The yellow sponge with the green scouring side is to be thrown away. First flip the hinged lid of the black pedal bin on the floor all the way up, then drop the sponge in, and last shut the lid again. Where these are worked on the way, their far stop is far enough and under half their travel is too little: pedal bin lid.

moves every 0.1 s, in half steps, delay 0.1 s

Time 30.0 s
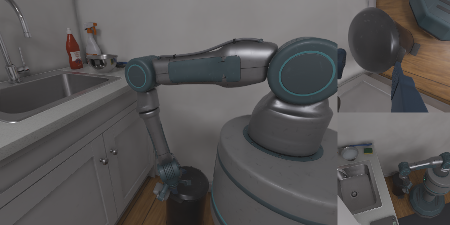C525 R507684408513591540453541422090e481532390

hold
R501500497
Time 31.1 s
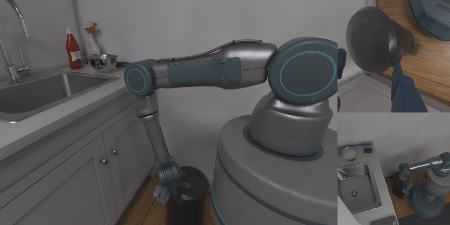C525 R507686407514590541454543422090e480535388

R499566492512498497500
R498568495512498497500
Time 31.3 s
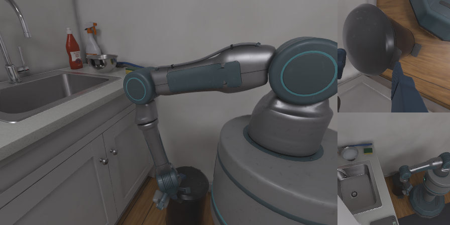C525 R507692406515588545455546424090e480540385

R498560496508498499500
R503548501507498497500
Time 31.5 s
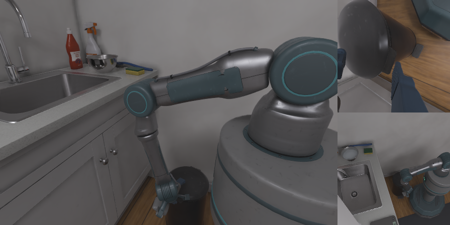C525 R506700406516586548456550425090e480549380

R507536506507500497500
R508524512508500499500
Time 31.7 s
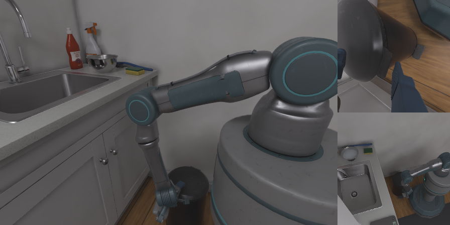C525 R507704406517585551457552427090e482555378

R509514516505500498500
R509496511
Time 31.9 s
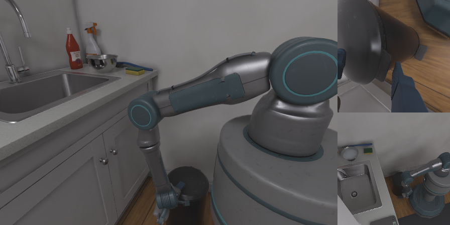C525 R508707408517583553457554428090e483559377

R504474509
R502456505499500503500
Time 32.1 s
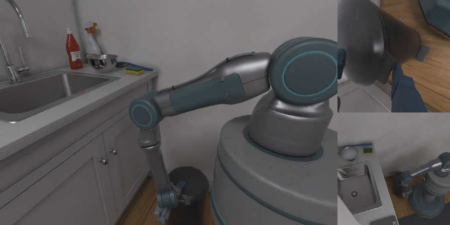C525 R509705409518583553457555428090e484559379

R504442505496500502500
R507422510495500502500
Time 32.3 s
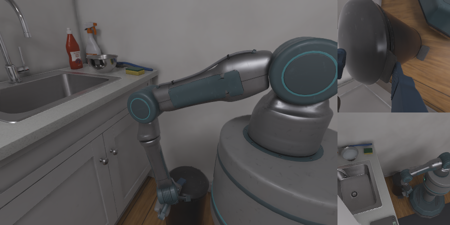C525 R509700410517584552457554428090e483555381

R511408515495502502489
R515400524494502501500
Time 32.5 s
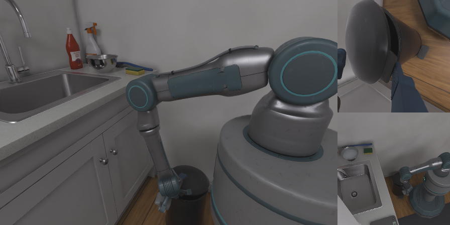C525 R509691411516585550456551426090e481546384

R520400530494500501471
R526402539496500502500
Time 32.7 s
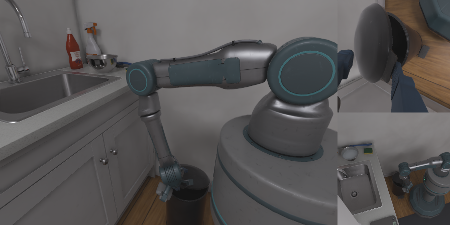C525 R511680414516587548456549425073e482535390

R528406544497500503481
R533410551499498507500
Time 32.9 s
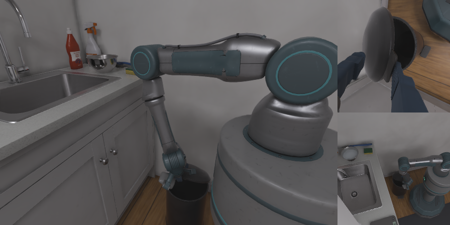C525 R514670418514588546455547424057e485524397

R537416558500498509478
R541424563501498506500
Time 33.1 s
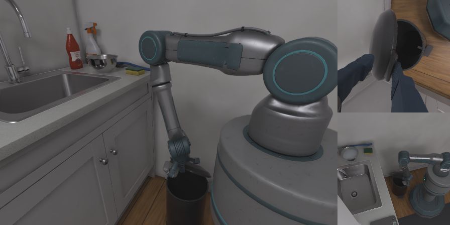C525 R517660424511588545454545423039e491513405

R543430568502496504484
R546438574502498504500
